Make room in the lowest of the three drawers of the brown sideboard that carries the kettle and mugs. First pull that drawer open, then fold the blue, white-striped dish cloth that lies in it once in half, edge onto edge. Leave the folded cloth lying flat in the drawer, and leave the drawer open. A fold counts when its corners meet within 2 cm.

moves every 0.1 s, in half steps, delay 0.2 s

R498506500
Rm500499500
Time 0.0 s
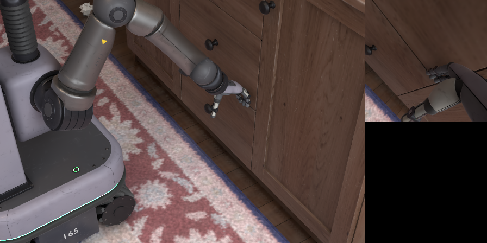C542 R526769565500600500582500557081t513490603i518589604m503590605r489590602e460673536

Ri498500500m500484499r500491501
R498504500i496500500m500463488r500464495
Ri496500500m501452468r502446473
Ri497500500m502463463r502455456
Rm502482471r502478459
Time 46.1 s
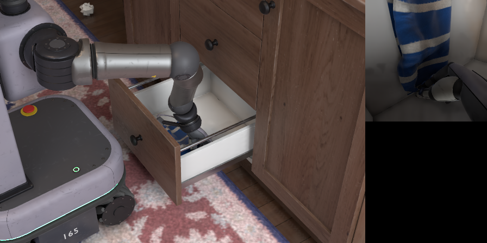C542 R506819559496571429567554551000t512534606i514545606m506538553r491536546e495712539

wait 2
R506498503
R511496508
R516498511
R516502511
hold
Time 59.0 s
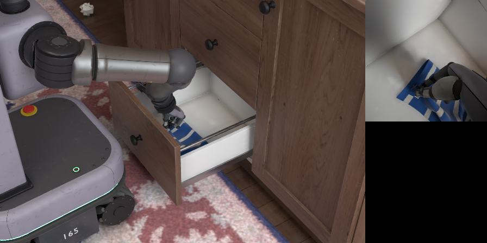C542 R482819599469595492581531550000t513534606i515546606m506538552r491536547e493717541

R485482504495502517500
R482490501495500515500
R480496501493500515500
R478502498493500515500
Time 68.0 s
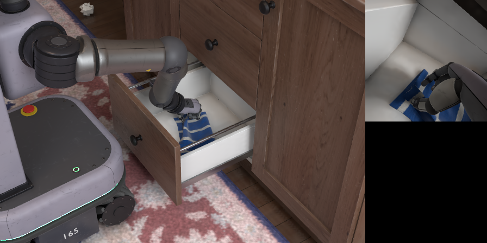C542 R501819613496596527596496529013t513521603i514556604m505537560r491533553e488718553

R502516502t500496501
hold
hold
hold
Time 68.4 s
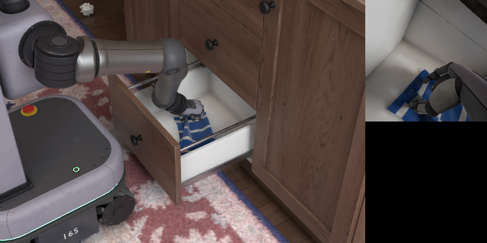C542 R502821613496596527595496529026t513513604i513566605m505537563r491534556e487720553

R496510499t500491500i500508500
R494510499t500480499i500516500
R490510496t500477499
R488510496t499478498
R488508496t498486497
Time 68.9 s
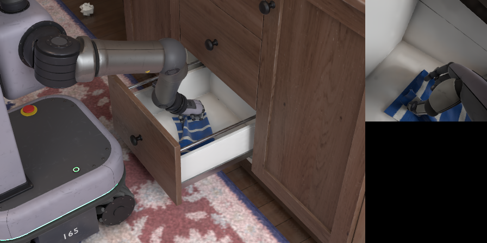C542 R501821613496596527596496529045t514500605i512579606m505537563r491534556e487720553

R488508496t497493497
R490506496t497498499
R490506496t497501500
R490506496t497503501
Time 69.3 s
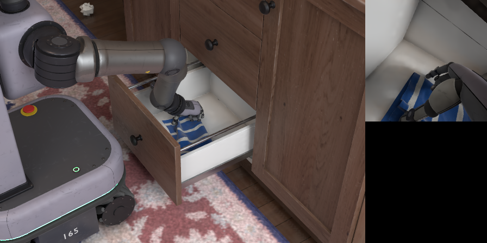C542 R500821612496596527595496529059t514487602i513582605m505537563r491534556e487720553

R490506496t497505501
R490506496t497506501
R490506496t497506501
Rt497505501
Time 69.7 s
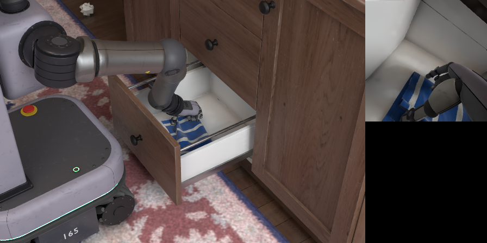C542 R499821612496596527596496529055t513492603i513582605m505537563r491534556e487720553

Rt497505501
Rt497505500
R498508500t497505500
hold
Rt497505501
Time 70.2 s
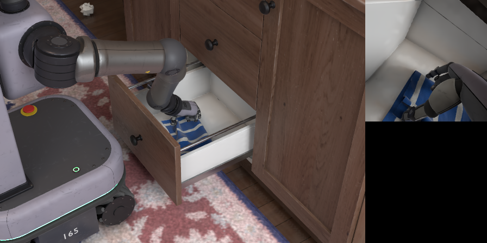C542 R498821612495596527595497530051t513496604i513582605m505537563r491534556e487720553

R500502500t499512501i500491500
R500490500t500516501i500488500
R498480498500500500500t500514501i500488500
R494476497499498506500t500511500i500489500
R488478496498496512500t500508500i500495500
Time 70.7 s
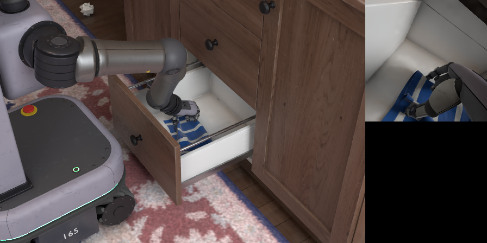C542 R497820612495596527595497530034t512508605i513571605m505537563r491534556e488718553

R483486495499496516500t500502500i500495500
R479492494499496518500t500502500i500497500e516478478
R479496494499496518500t500502500e514486478
R479500494497496516500t500505499i500495499m500500499r500500499e515488472
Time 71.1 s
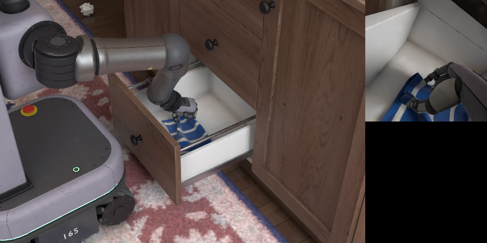C542 R495817611488596526595504531025t512513605i513565605m505537563r491534556e490715551

R481502495498496512500t500502500i500499500m501500500r501500500e512494476
R485504495499498508500t500504499i500495499m500500499
Rt500499500i500501500m500500501
hold
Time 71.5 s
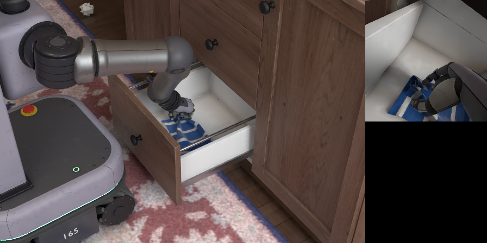C542 R491816610480595525594511533020t513516604i513562605m505537562r492534555e492715547

Rt500499500
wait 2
R512502504m500500499
R521502507
R531502511
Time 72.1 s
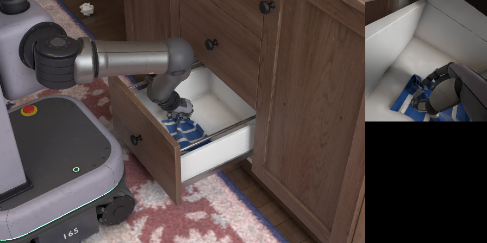C542 R491816610479595525594512533020t513516604i513562605m505537563r492534555e492715547

R535502512
R537504512
R535504512
R533504511
